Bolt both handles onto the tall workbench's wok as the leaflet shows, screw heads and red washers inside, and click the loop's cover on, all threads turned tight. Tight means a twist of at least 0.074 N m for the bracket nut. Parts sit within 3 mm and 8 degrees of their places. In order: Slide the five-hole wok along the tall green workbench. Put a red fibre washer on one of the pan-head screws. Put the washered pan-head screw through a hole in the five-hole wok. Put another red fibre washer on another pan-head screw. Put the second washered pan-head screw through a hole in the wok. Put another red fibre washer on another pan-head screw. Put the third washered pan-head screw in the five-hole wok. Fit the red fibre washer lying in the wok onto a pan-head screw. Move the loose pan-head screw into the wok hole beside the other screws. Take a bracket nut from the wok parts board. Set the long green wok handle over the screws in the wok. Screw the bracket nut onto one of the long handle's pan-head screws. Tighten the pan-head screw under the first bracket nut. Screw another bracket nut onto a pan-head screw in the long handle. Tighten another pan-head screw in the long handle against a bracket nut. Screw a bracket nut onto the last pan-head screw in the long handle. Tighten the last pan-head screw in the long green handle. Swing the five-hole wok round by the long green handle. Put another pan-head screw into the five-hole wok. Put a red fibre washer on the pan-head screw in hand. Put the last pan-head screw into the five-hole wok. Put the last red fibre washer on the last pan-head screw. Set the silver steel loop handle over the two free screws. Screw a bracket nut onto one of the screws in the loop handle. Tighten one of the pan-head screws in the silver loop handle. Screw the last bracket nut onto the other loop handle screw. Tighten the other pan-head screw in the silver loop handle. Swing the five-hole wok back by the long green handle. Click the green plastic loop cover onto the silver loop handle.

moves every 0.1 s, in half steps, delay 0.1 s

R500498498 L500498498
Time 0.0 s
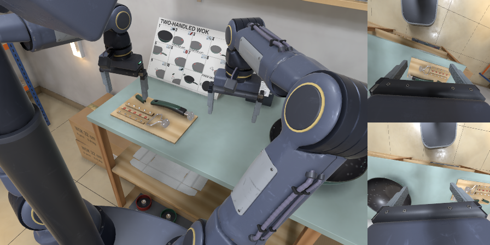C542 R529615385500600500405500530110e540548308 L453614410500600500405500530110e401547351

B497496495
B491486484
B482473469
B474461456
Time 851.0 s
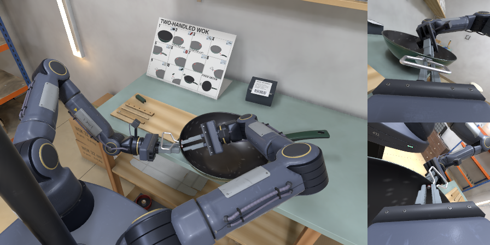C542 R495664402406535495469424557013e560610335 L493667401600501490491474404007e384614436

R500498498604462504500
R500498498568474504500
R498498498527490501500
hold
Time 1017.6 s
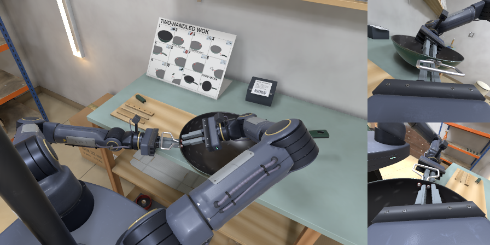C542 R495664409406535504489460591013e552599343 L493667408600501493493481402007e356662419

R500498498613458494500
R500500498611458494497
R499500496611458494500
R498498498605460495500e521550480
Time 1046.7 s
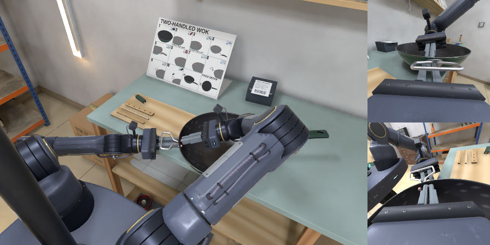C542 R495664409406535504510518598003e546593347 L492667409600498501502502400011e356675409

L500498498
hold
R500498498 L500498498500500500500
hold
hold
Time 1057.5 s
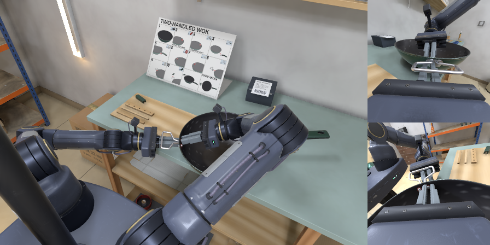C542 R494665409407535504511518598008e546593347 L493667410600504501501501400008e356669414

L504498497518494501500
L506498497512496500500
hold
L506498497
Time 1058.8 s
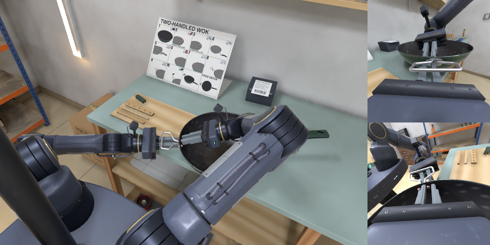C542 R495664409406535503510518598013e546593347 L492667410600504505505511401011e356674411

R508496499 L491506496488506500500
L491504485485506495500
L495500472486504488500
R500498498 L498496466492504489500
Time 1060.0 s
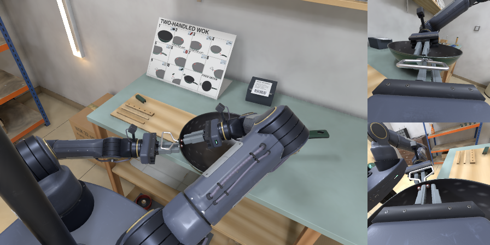C542 R496664409406535504510518598013e547593347 L493667403600499500500498400011e356677408

hold
hold
hold
L501498496
hold
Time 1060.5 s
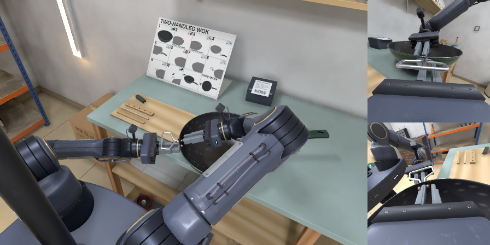C542 R496664409406535504510518598013e547593347 L493667403600499500500498400011e357677408

hold
hold
L502496498500500500489
hold
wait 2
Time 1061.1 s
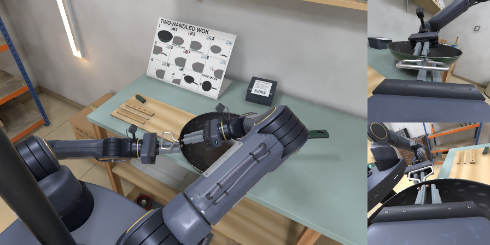C542 R496664409406535504510518598013e547593347 L493667403600499500500498400011e357677408

L500500498
hold
L500498498504498499500
L500498500512496500500
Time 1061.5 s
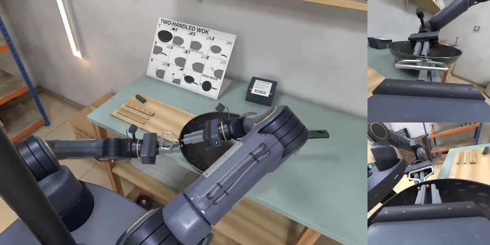C542 R496664409406535504510518598013e547593347 L493667403600499500500498400007e357677408

L500498500516494499500
L500498500518492499500
L500498498516494499500
hold
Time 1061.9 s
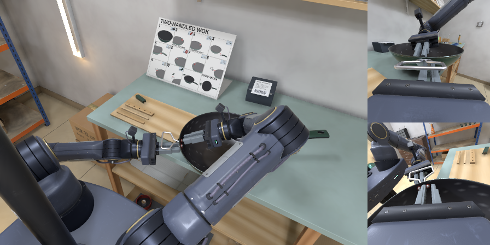C542 R496664409406535504510518598013e547593347 L493667403600498503503507400007e357680405

hold
L500498500506498499500
L500498500510496500500
L500498498514494499500
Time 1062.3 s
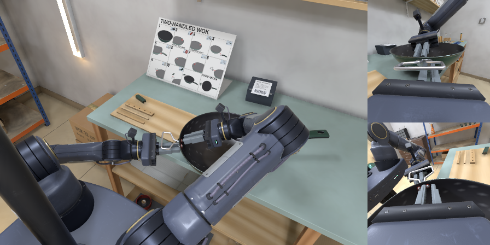C542 R496664409406535504510518598013e547593347 L493667403600498505505512401007e357681404

L502498498514494499500
L500498498510496500500
hold
hold
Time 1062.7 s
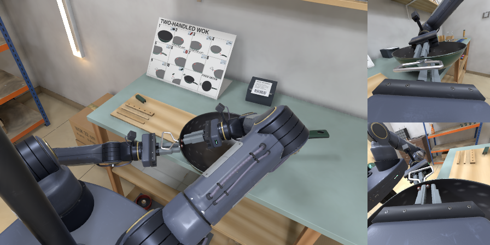C542 R496664409406535504510518598013e547593347 L493667403600498508508520402007e358684402

L500498498498500500500
L500498498496502499510
L500498498494502499503
L500498498494502499500
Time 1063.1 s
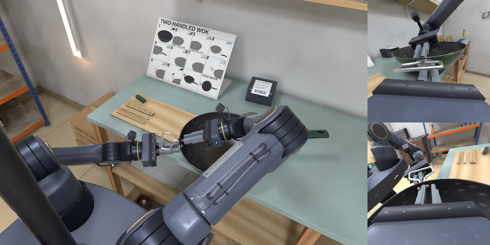C542 R496664409406535504510518598013e547593347 L493667403600498507508519402007e358683402

L500498498
L498500498498502500500
hold
hold
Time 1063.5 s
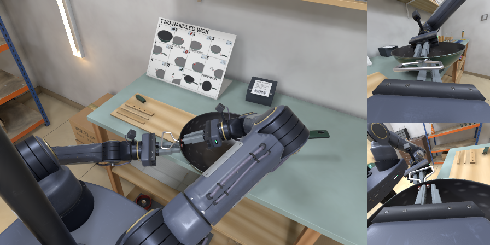C542 R496664409406535504510518598013e547593347 L493667403600498506506516402010e357682403

hold
L500498498
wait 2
R504498497 L498500498
R508494499 L496502499
R516488499506498499500 L494504499496500499500
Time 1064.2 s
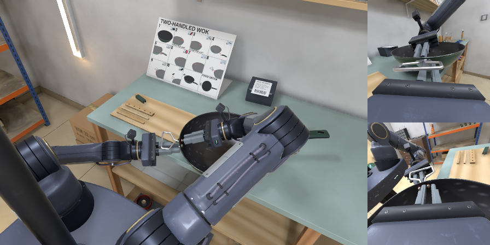C542 R497664409406535504510518598013e547593347 L493667403600498506506516402010e357682403

R520478498512496498500 L494504499492502499500
R526454497514496498500 L494500499488504500500
R526426497512496500500 L496498499486506501500
R524400498508496501500 L496500499486506499500
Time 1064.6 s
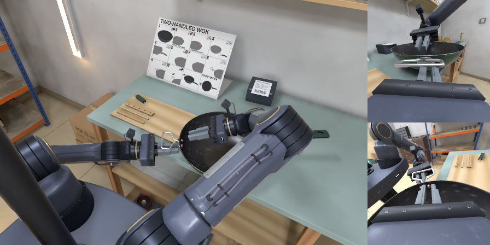C542 R501657409407535504508511599013e547591345 L491668403600498504505510401010e356681404

R520390498506496499540 L493500497486504499500
R520400498509496494540 L481502497488502500500
R526424497519492491540 L471500497494502501500
R536460498531486482540 L459500499498502500500
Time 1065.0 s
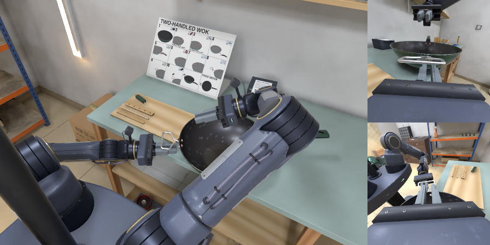C542 R506637409407538504506504600013e544581339 L489668403600498502502500400010e353678404

R546486498542480476540 L453500498
R550502495546476471535 L447500497
R552506495548472471500 L445498498500500500506
R550508497545468469500 L449488499
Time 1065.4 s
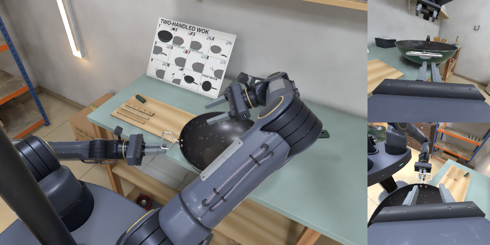C542 R516634409414552504489475596060e543578336 L479668403600498501501500400010e344672401

R550508497543466470500 L459474499
R552506497543464470500 L473450499
R552506495541464470500 L487432498
R552506495539462471500 L498422498
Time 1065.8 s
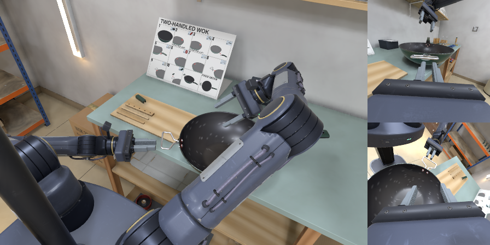C542 R526636409426567503460452578060e544578335 L472661403600498501501500400016e335662399

R552506497537460471500 L500420498
R552504497535458471500 L498422502502500502500
R554504496533454470500 L498428511505500505520
R552504495529454470500 L492458534509500519500
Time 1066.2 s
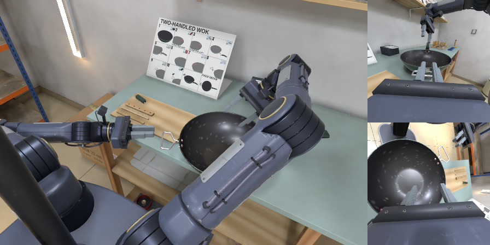C542 R538637409440580503431446548060e544578335 L471645404600500501501501400016e335652405

R548506495526456473500 L488486557516500530500
R546504496524460475500 L484502572519502535500
R542502497520462476500 L483512576521504537500
R542502497518460476500 L480518581522506541500
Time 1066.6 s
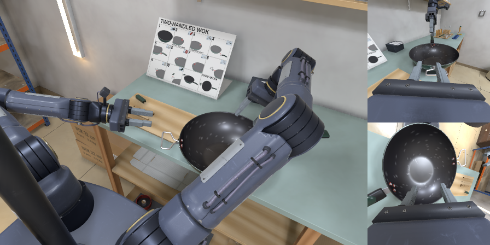C542 R548638408455589503412455515060e544577335 L469643416598521501499511401036e335617410

R546502496518456474500 L477522589523508547500e593306473
R550504495515452473500 L473524598525512550500
R554502496515448471500 L470522605526514554500
R554502496513444471500e504506501 L469520609524516557500
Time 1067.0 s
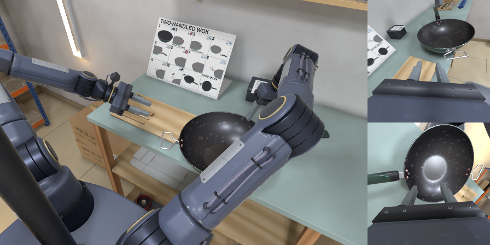C542 R557639408471596502406472480060e543577335 L464648435586551500485525404036e352578405

R556502496511444470500 L467520610522518557500
R554504496507444470500 L465522608520520555500
R552502497505444471500 L464522606518520556500
R554500496503444471500 L465522608516522556500
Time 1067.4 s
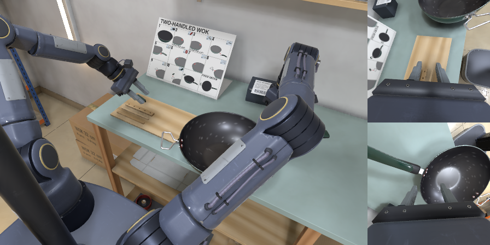C542 R569640408491600501418493442060e544578335 L457652457559580500462528412036e373566406

R554500494499446472500 L466522604514524556500
R556500494497444470500 L464522606512528557500e585554564
R554500496493442471500 L465522602508528555500
R556498496491444471500 L468528593505526550500
